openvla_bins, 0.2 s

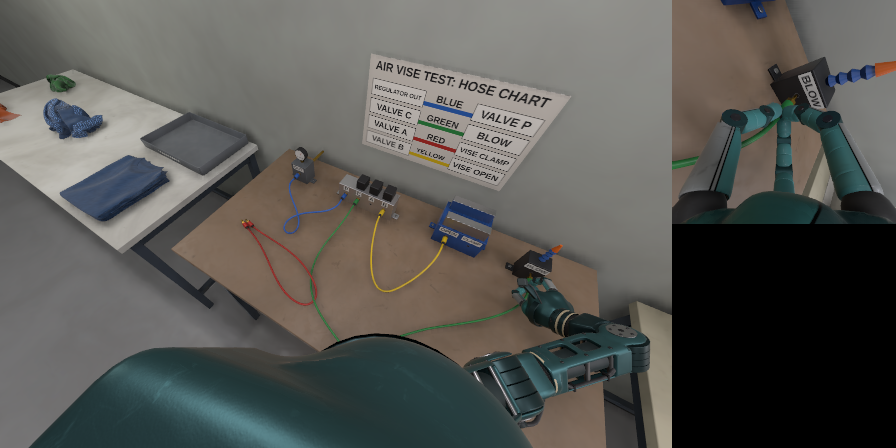R 553 177 683, 38 -27 89, 90 -14 -42, 4, tips 0 -12 153, 6 3 150, -10 6 153. Base. Camera 711, 0 -60 -80

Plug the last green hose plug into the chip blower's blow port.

131 126 131 128 128 128 0 128 128 128 128 128 128 128 128 128 128 128 128
